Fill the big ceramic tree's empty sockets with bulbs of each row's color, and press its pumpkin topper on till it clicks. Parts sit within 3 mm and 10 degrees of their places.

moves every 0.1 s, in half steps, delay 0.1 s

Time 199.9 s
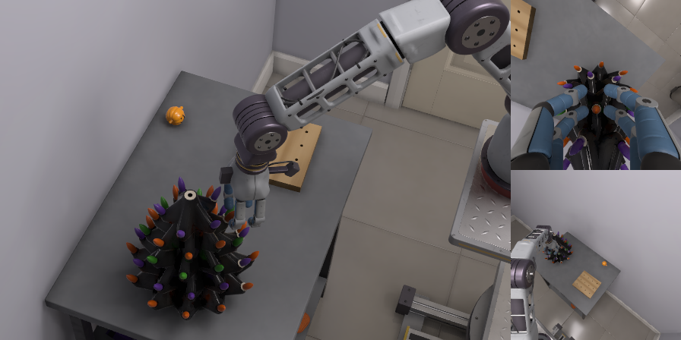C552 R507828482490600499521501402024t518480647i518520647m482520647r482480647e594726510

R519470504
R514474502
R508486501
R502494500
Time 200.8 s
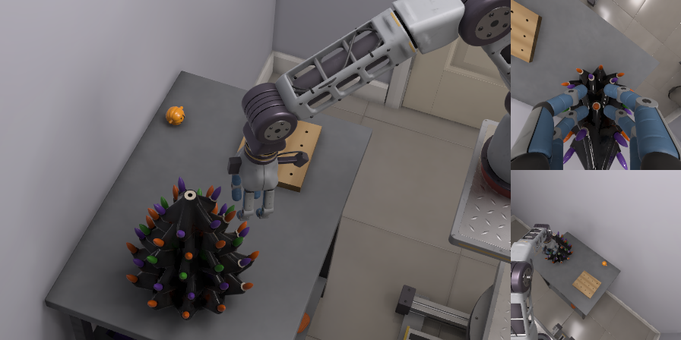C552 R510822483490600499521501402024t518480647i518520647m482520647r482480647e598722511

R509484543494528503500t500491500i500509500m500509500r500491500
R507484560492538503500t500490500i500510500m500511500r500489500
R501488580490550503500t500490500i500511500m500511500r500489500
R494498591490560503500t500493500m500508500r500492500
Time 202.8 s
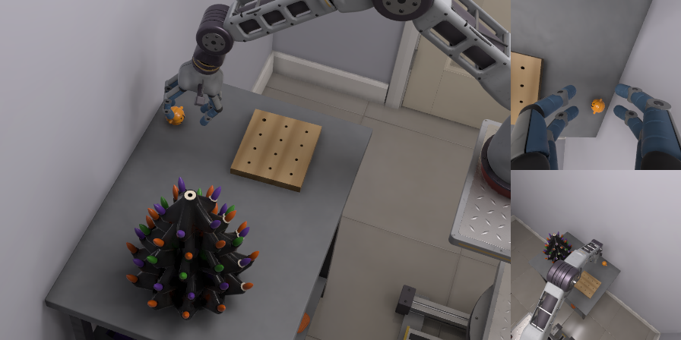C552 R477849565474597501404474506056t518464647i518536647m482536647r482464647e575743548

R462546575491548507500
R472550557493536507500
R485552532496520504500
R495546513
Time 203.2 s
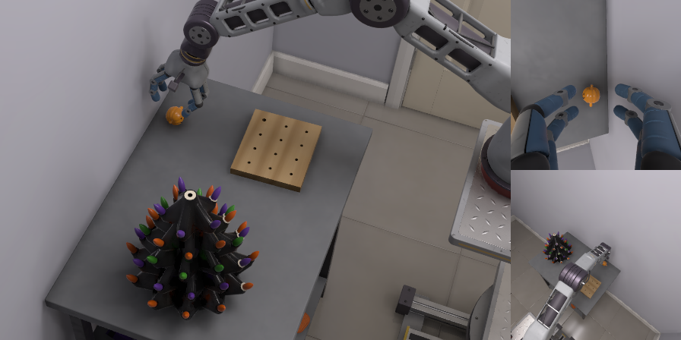C552 R470858580471596504413472540056t518464647i518536647m482536647r482464647e569755555

R500534502
R500522500
R500510500
hold
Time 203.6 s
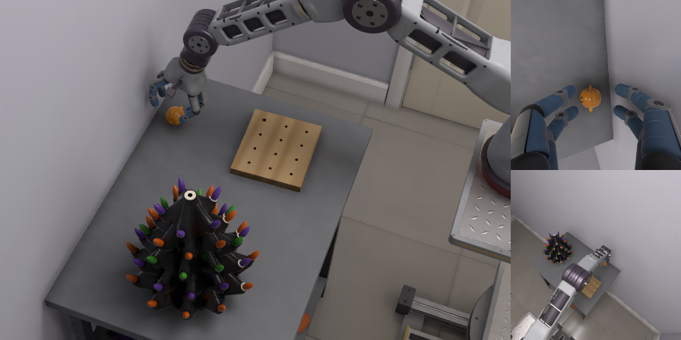C552 R469866582470595505414471543056t518464647i518536647m482536647r482464647e567759556

hold
R500506498500502500500
R498516498
R498530496500502500500
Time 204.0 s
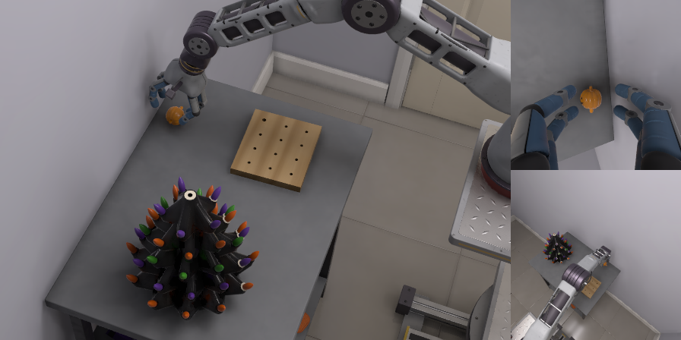C552 R469867581470595505415471543056t518464647i518536647m482536647r482464647e567759556

R498538498500502500500
R500540498
R498536500
R498524500
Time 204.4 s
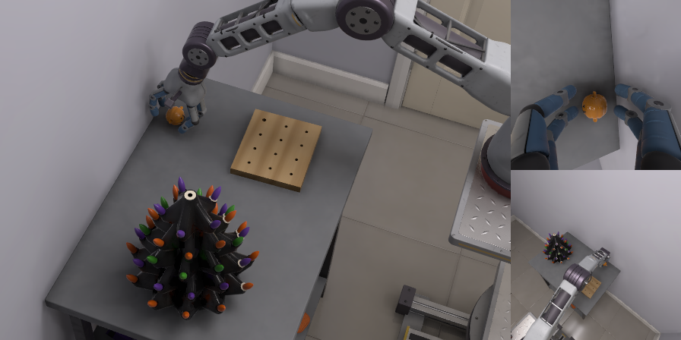C552 R468874581470595506415471544056t518464647i518536647m482536647r482464647e564763557

R500516500
R500506500
hold
R500500500
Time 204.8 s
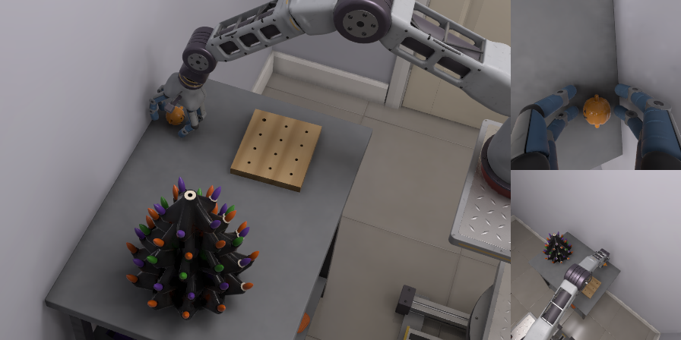C552 R468877581470595506415471544056t518464647i518536647m482536647r482464647e564766557

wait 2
Rt500510500i500492500m500490500r500510500
Rt500518501i500491502m500488501r500512501
Rt500521499i500486499m500488501r500512501
Rt500521497i500485498m500488500r500512500
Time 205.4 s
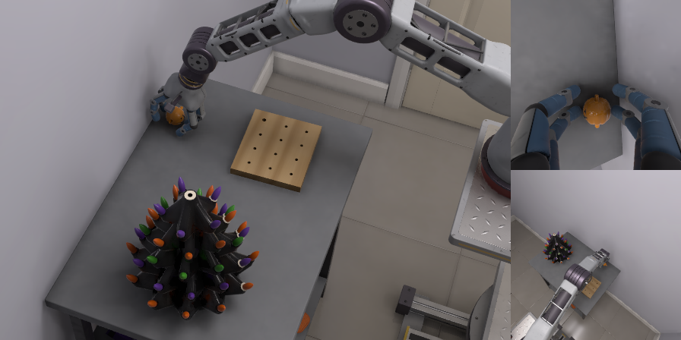C552 R468877581470595506415471544041t518474647i518531647m482529647r482471647e564766557

Rt500518496i500484497m500486499r500514499
Ri500486498m500486498r500514498
Ri500487497m500486497r500514497
Ri500488497
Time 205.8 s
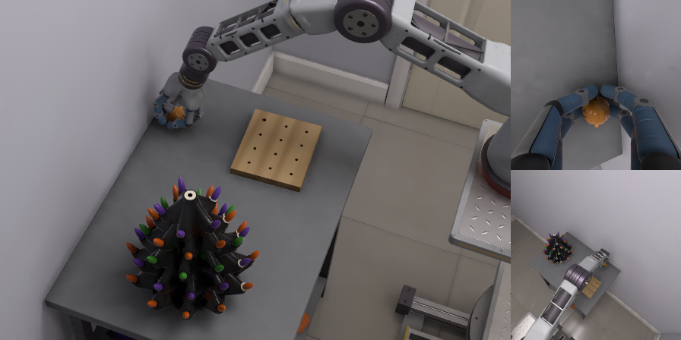C552 R468877581470595506415471544000t518497644i518513645m482527650r482474649e564765557

hold
hold
R500492500
R500478500
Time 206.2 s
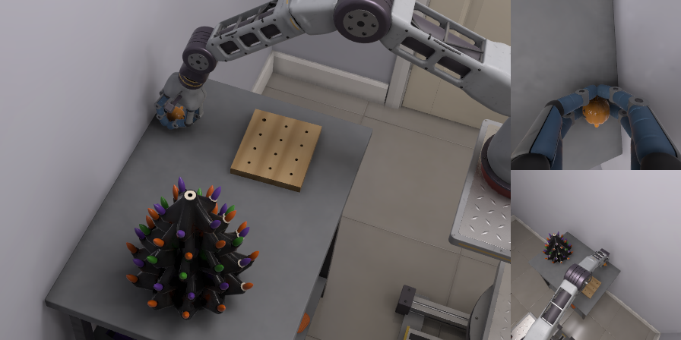C552 R468877581470595506415471544000t518496644i518508645m482527650r482474649e564765557

R500456498
R499442494500502502500
R499432474499506508500
R498430450495512513500
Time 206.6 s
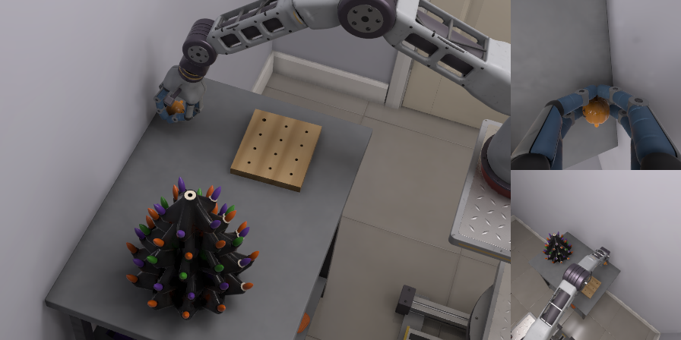C552 R468869581470595506415470544000t518496644i518508645m482527650r482474649e566761556

R502430427494516519500
R505432417493518523500
R510432410491520527500
R510434410489520527500
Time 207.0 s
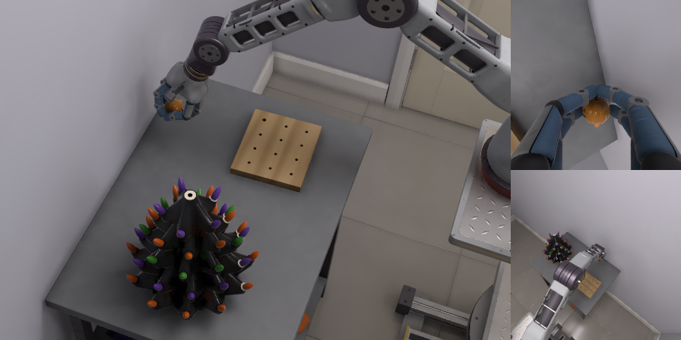C552 R468855568459591506424462554000t518496644i518508645m482527650r482474649e572747548

R514434410487518528500
R514432412485516528500
R516430412483514530500
R514432414483514530500
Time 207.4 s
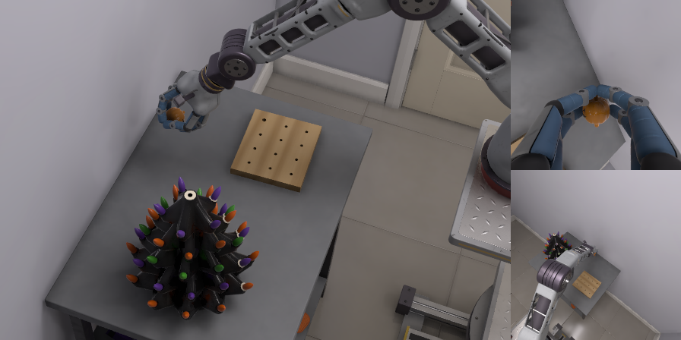C552 R470841550443582505441454566000t518496644i518508645m482527650r482474649e582734539

R517432416481512530500
R517432416479510531500
R517434418475508531500
R515436420475506531500
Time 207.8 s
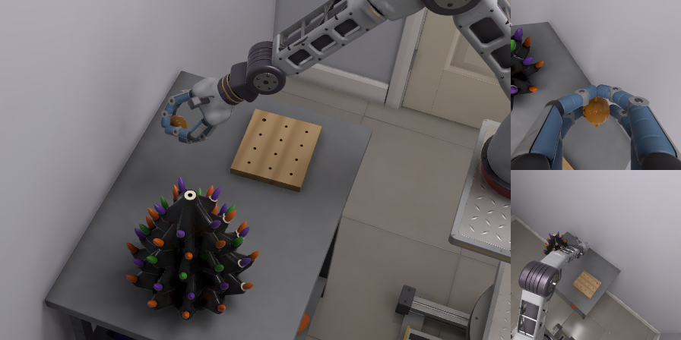C552 R473827533427568501457453577000t518496644i518508645m482527650r482474649e592724532

R518438424473504529500
R520438425473502529500
R520442427471500527500
R518444428471498527500
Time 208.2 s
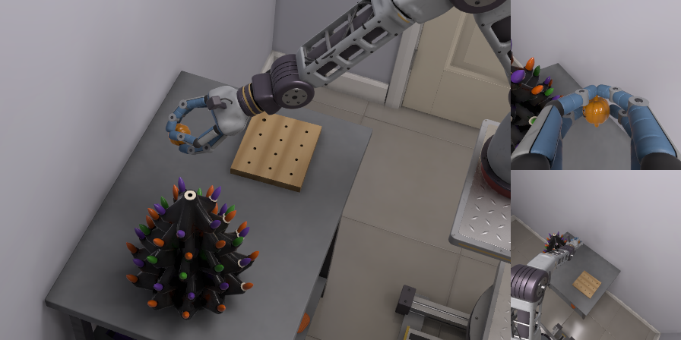C552 R476814517414551493469460586000t518496644i518508645m482527650r482474649e600718527

R518444431471496527500
R516446432471496527500
R514446432471496527500
R512448432471494525500
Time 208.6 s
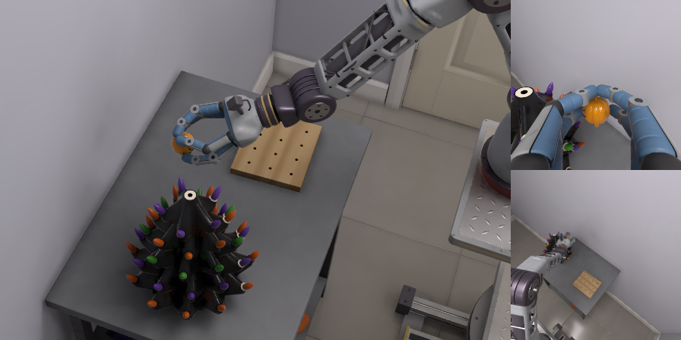C552 R480802503407531483474473593000t518496644i518508645m482527650r482474649e605716523

R513448434471492525500
R513450434471492525500
R511456436473492525500
R511462438474490523500
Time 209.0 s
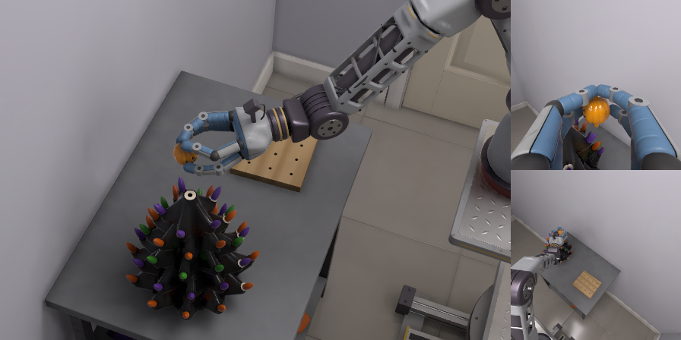C552 R482790489404510475473487596000t518496644i518508645m482527650r482474649e606716519

R511478451478492519500
R510496463483494514500
R506520479491496507500
R501534492494498505500
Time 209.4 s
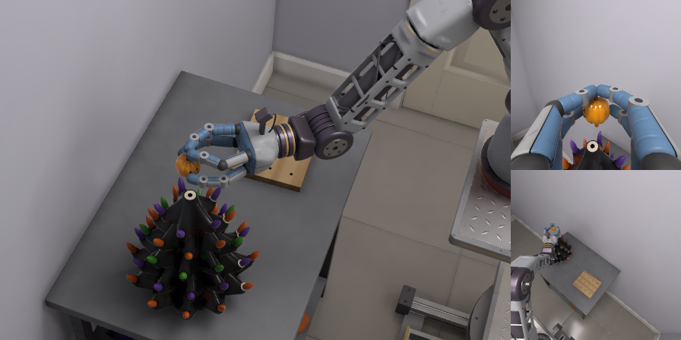C552 R485785478405494469469498595000t518496644i518508645m482527650r482474649e604718515

R500532498
R500524500
R500510500
hold
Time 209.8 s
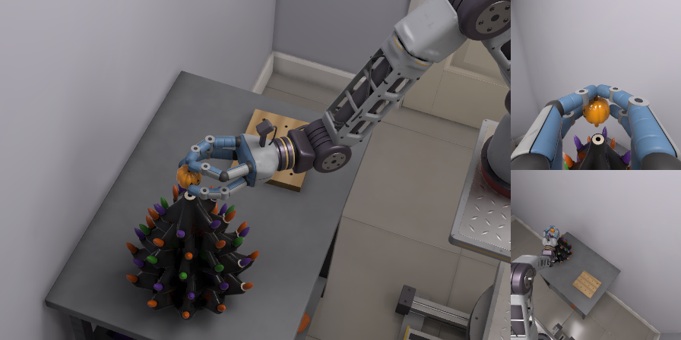C552 R485791477405491469469500595000t518496644i518508645m482527650r482474649e599721513

hold
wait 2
R500502500
R500506502
R500508502
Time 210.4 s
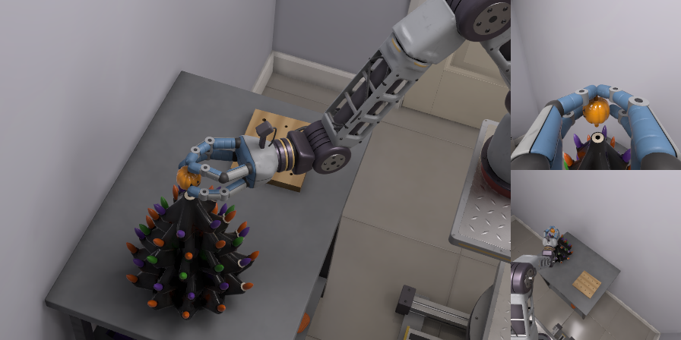C552 R485791477405491469469500595000t518496644i518508645m482527650r482474649e598721513

R500510502
R502510500
R500510500
R500508500
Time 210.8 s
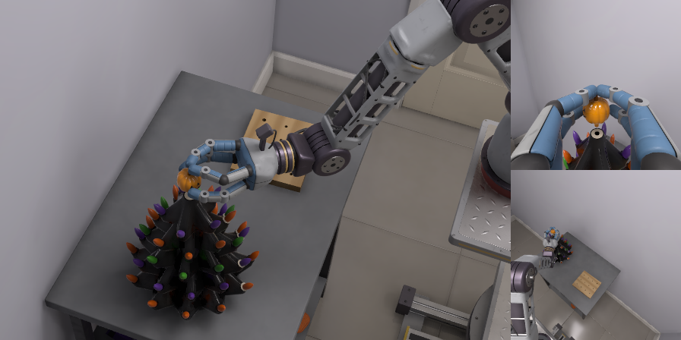C552 R485793477405491469469500595000t518496644i518508645m482527650r482474649e597722513

R500510502500500502500
R500510502
R500510500
R500506500
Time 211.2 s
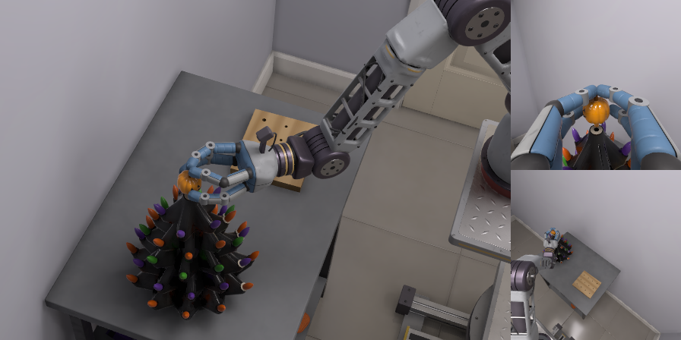C552 R485795478406490469469500595000t518496644i518508645m482527650r482474649e596723513

R500506500
R500504500
R500504500
hold
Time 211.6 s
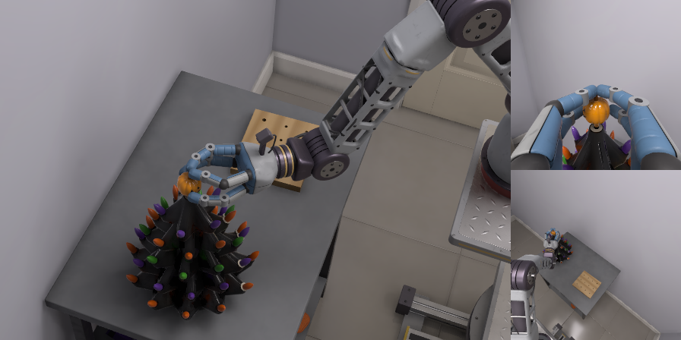C552 R485796478406490469469500595000t518496644i518508645m482527650r482474649e595724512

R500504500
hold
R500504500
R500504500
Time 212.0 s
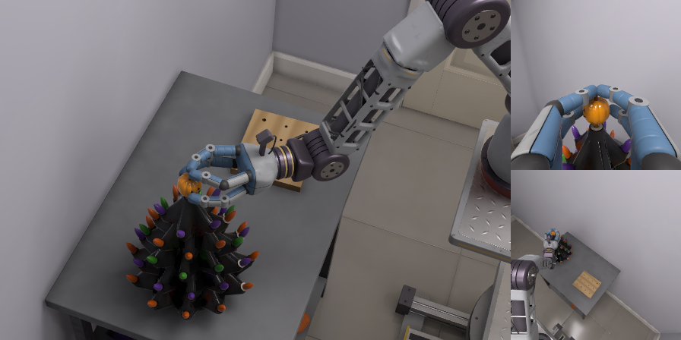C552 R485797478406490469469500595000t518496644i518508645m482527650r482474649e594725512

R500506500
R500506500
R500506500
R500506500
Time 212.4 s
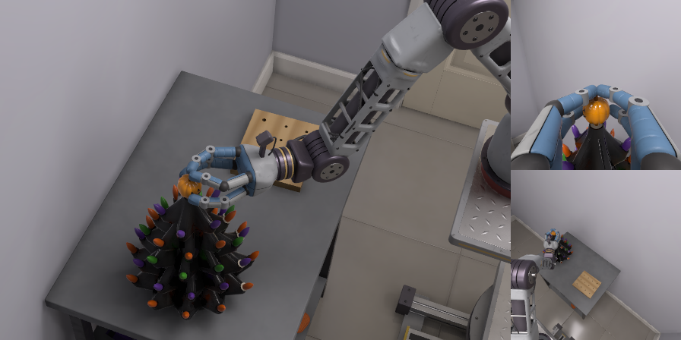C552 R485798478406490469469500595000t518496644i518508645m482527650r482474649e594725512

R500506500
R500506500
R500506500
R500504500
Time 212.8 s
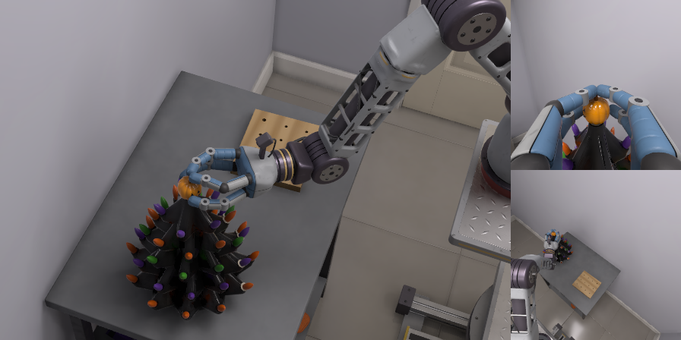C552 R485800478406490469469500595000t518496644i518508645m482527650r482474649e593726512

R500504500
R500504500
R500506500
R500506500
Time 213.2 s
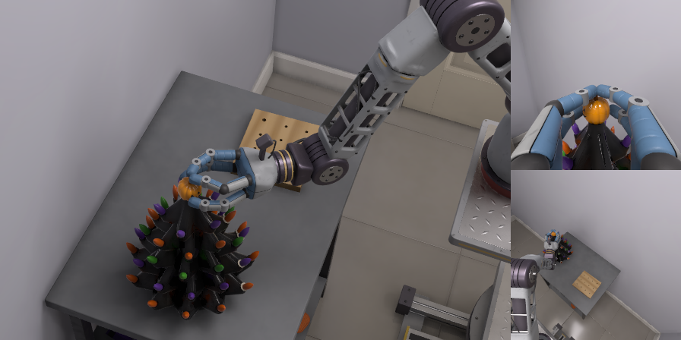C552 R485800478406490469469500595000t518496644i518508645m482527650r482474649e592726512

R500500500
hold
hold
hold
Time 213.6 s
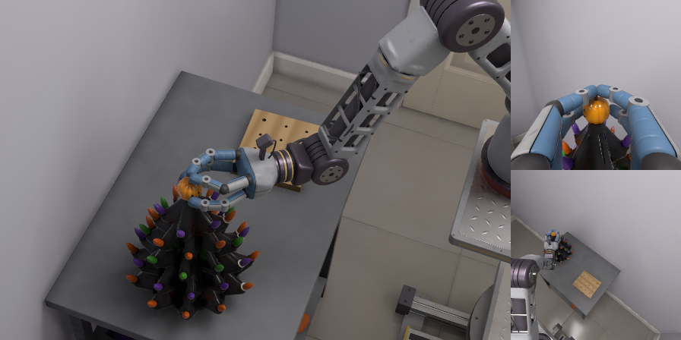C552 R485800478406490469469500595000t518496644i518508645m482527650r482474649e592726512

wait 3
R500504500
R500508500
R500512500
R500514500
R500516500
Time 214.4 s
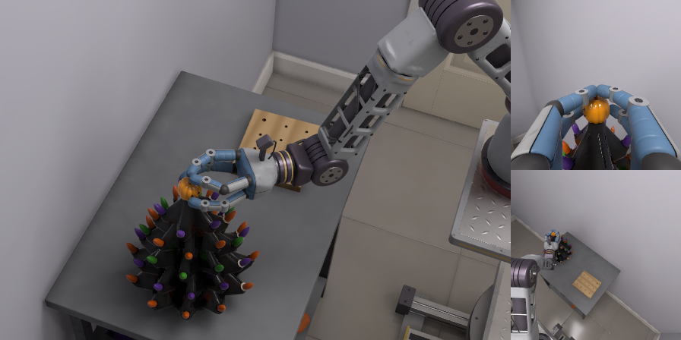C552 R485800478406489469469500595000t518496644i518508645m482527650r482474649e592727511

R500518500
R500518500
R500518500
R500512500t499505498i500494497m501489497r501511497
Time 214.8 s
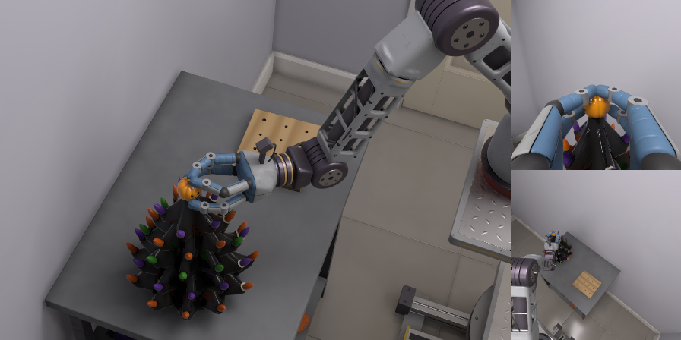C552 R485803478406489469469499595000t519496644i518507645m482524649r482477649e590728511

R498514500t499504498m501489497r501510497
R498516500t499506497i500490495m501490498r501510498
R498518500t498508495i500486492m501490497r501509497
R498520500t498510495m501490498r501509498
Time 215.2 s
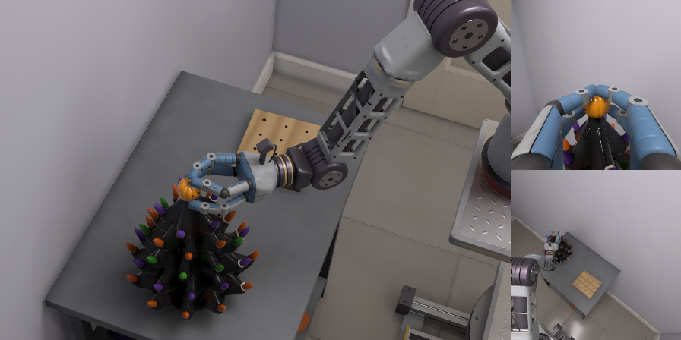C552 R485803478406489469469499595000t519496644i518507644m482524649r482477649e590728511

R498522500t498508496m501491498r502509498
R498502500500500500500
R498500500502500498500t499505498
R498502500
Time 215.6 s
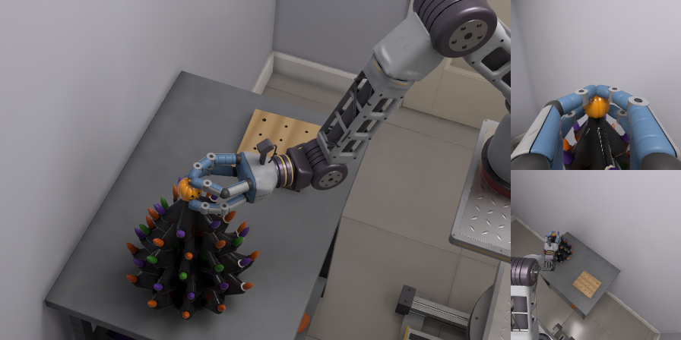C552 R485803478406488469469499595000t519496644i518506644m482524649r482477649e590729511

R498502500500500498500t500504498
hold
Rt499507497
Rt499505498
R498502498500500498500
R498500498
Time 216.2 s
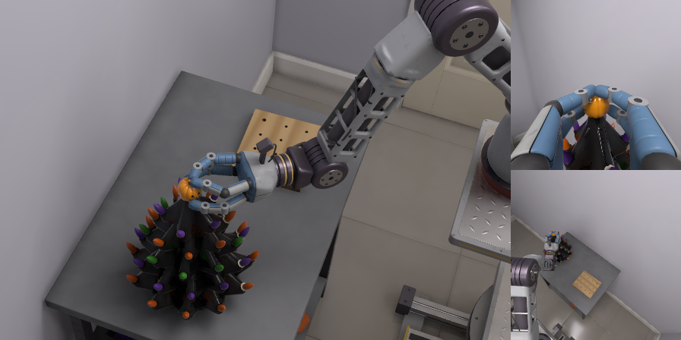C552 R485803478406489469468499595000t519495645i518506644m482524649r482476649e590728511

R498498498
Rt499506497
R498496500t499508497
Rt500505498
hold
Rt500505498
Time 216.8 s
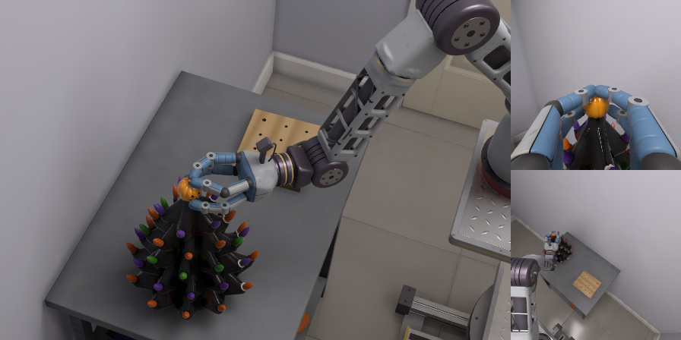C552 R485803478406490469468500595000t519495645i518505643m482524649r482476649e591728511

R498496498t499506497
hold
Rt500504498
Rt500486502i500512503m500512500r500488500
Rt500480502i500513503m500514500r500486500
Rt499480502i500514503m500515500r500485500
Rt499479500i500514502m500511499r500489499
Rt500482500i500513501m500503498r500497498
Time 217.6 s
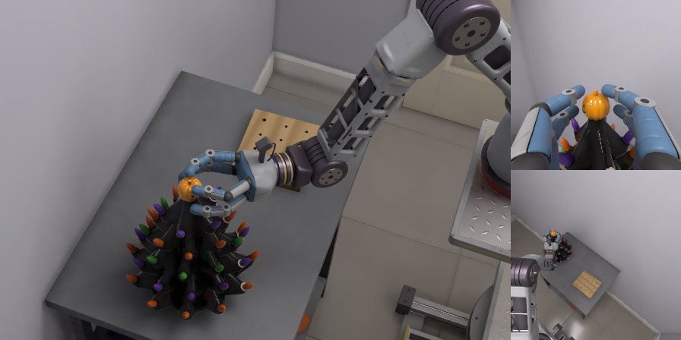C552 R485802478406490469468500595027t518475646i518518646m482537649r482463649e591727511

Rt500490500i500513501m500499498r500501498
Ri500513500
Rt500501500i500510499
hold
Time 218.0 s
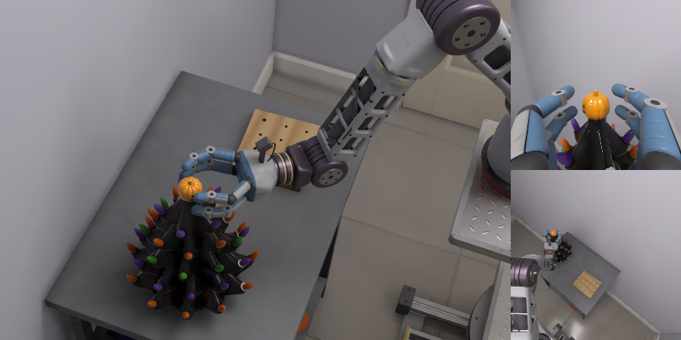C552 R485802478406490469468500595056t518462646i518534647m482538647r482462647e591727511

Ri500503500
hold
hold
R506498503t500498500i500502500m500502499r500498499
R515494506t500494500i500505500m500506499r500494499
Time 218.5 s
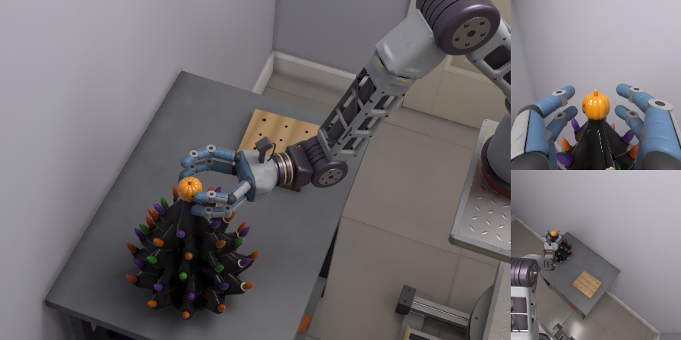C552 R485802478406490469468500595060t518462646i518538647m482538647r482462647e591727511

R527486509t500491500i500509500m500509500r500491500
R536480512t500490500i500511500m500511500r500489500
R546468515t500490500i500511500m500511500r500489500
R552462518t500493500i500508500
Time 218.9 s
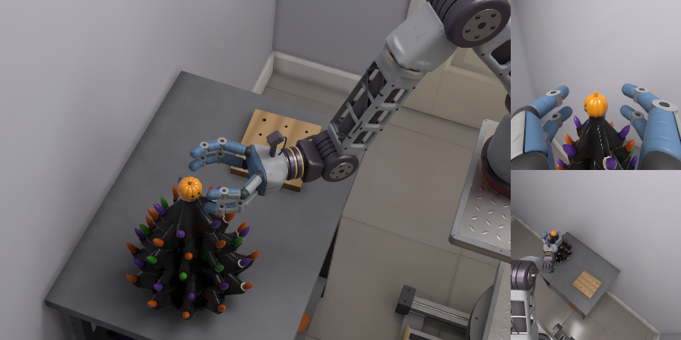C552 R491799480406490469468500595080t518452646i518548647m482548647r482452647e595724512

R556450518t500496500
R554444518
R552438516
R548440515
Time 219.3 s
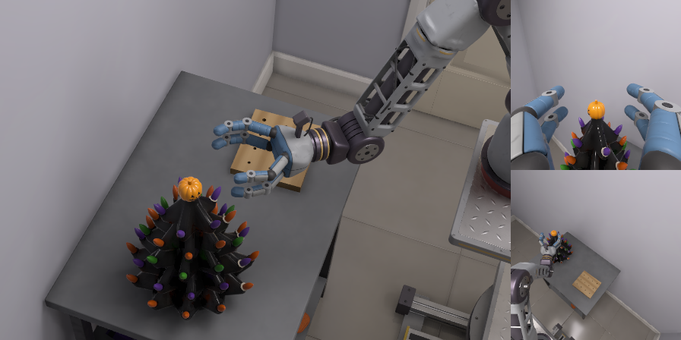C552 R502789483406490469468500595092t518446647i518554647m482554646r482446647e607716516

R538448512
R527460509
R517472506
R510484503
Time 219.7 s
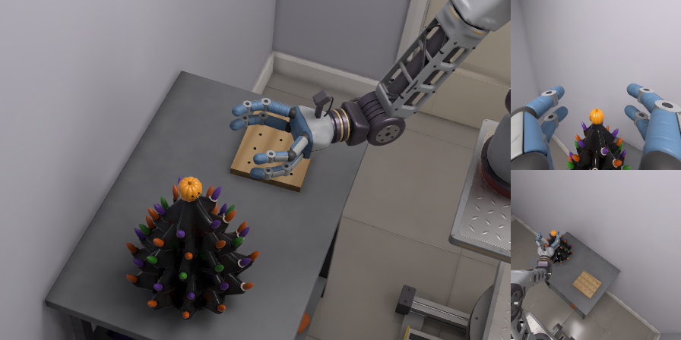C552 R509779486406490469468500595092t518446647i518554647m482554646r482446647e620709520

R504494502
hold
hold
hold
